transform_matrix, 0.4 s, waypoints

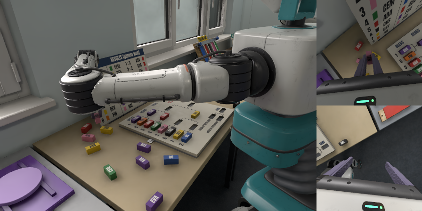R 340 -419 175, 0 0 -100, -19 -98 0, 128. L 549 451 94, 26 -1 -97, -8 -100 -1, 20. Base. Camera -248 570 488, 80 -42 -43, -48 -88 -4
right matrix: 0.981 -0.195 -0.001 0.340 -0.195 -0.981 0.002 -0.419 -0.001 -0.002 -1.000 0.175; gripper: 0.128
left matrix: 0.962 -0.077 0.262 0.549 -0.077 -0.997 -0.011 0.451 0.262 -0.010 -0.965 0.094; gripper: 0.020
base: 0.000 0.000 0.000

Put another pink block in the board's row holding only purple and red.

right matrix: 0.981 -0.195 0.000 0.340 -0.195 -0.981 0.002 -0.419 0.000 -0.002 -1.000 0.175
left matrix: 0.808 -0.547 0.218 0.489 -0.529 -0.837 -0.139 0.297 0.258 -0.003 -0.966 0.096; gripper: 0.000
